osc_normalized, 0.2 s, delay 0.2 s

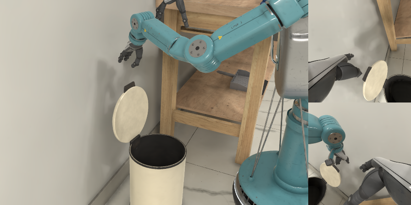R 564 37 870, 0 0 -100, 100 0 0, 96, tips 15 -12 123, 21 106 124, 4 106 125. L 664 150 697, -13 7 -99, -84 52 15, 62, tips 19 -71 108, 27 -144 97, 4 -153 102. Camera 100 1255 1217, 35 -81 -47, -91 -41 2

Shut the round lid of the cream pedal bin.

[-0.001, -0.001, -0.004, 0.000, 0.000, 0.000, -1.00, 0.000, 0.000, 0.000, 0.000, 0.000, 0.000, 0.000, 0.000, 0.000, 0.001, -0.001, -0.093, 0.000, 0.000, 0.000, -0.28, 0.007, 0.002, -0.005, 0.000, 0.000, 0.000, 0.000, 0.000, 0.000]
